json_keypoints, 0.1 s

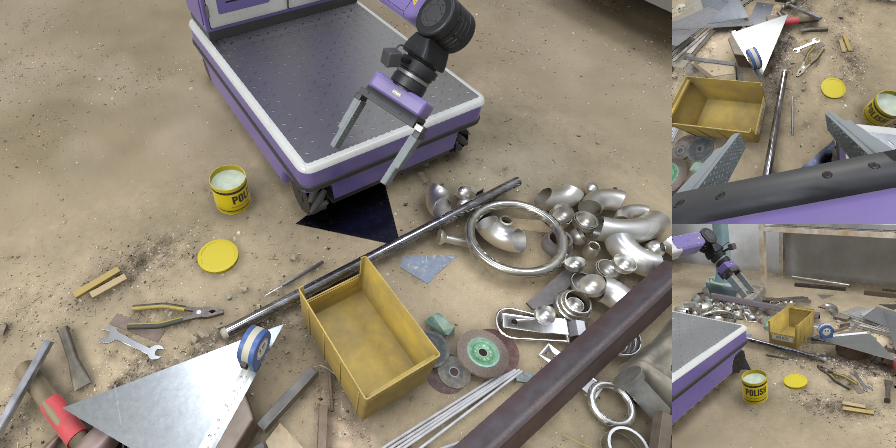R 489 -188 283, 11 -64 -76, -95 -30 11, 110. Camera 987 -537 841, -54 32 -78, 50 86 0
{"arm": {"points": [476.2, -110.9, 373.7, 551.1, -168.7, 275.3, 427.8, -207.2, 290.0]}}

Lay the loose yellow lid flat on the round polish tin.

{"arm": {"points": [486.0, -145.5, 346.3, 557.3, -211.8, 250.6, 431.2, -240.1, 264.6]}}
